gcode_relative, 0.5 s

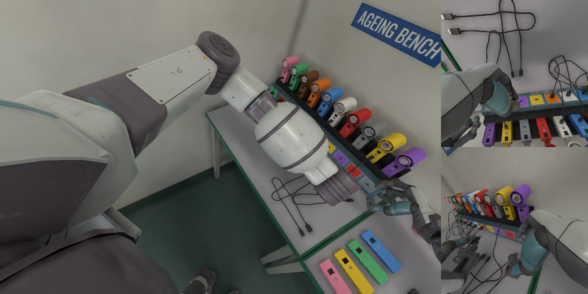R 591 -265 116, 18 68 -71, 97 -25 0, 32, tips 24 22 136, 24 94 138, 9 54 92. L 626 -118 120, 97 -12 -21, 22 12 97, 0, tips 22 -45 153, 25 -68 154, 9 -56 79. Base. Camera 107 39 743, 48 31 -82, 54 -84 0

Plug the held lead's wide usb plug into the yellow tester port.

T1 G91 G1 X0.0 Y0.0 Z0.0 A0.0 B0.0 C0.0 S31.8
T2 G91 G1 X32.1 Y18.5 Z-32.1
